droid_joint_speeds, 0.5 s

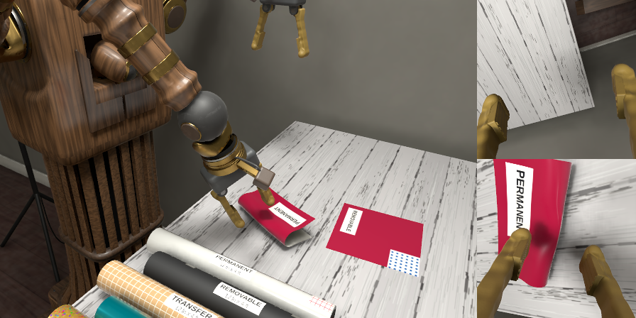R joints 124 3 22 92 3 -18 31, 532 -56 52, 18 38 -91, -40 -81 -42, 50. L joints 163 13 17 108 -20 -60 113, 419 210 269, 0 0 -100, -100 -1 0, 100. Torso joints 345. Camera 825 -516 451, -50 72 -48, 81 58 1

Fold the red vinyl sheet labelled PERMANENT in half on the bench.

[-0.06, -0.55, -0.18, -0.74, -0.17, -0.99, 0.71, 0.10, 0.00, 0.00, 0.00, 0.00, 0.00, 0.00, 0.00, 0.00, 0.000]
